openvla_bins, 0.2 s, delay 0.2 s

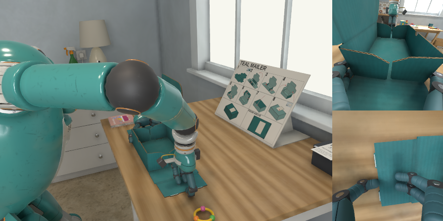R 58 240 853, 3 89 46, -33 -42 84, 30, tips 0 -25 129, 12 22 131, -12 22 131. L -61 112 1164, 37 63 -68, -92 18 -34, 126, tips 0 89 136, 12 -81 141, -12 -80 142. Base. Camera 524, -7 -94 -34

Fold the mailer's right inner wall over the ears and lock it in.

127 127 130 128 128 128 57 128 129 129 128 128 128 128 128 128 128 128 128 128 128 128 255 128 128 128 128 128 128 128 128 128 128 128 128
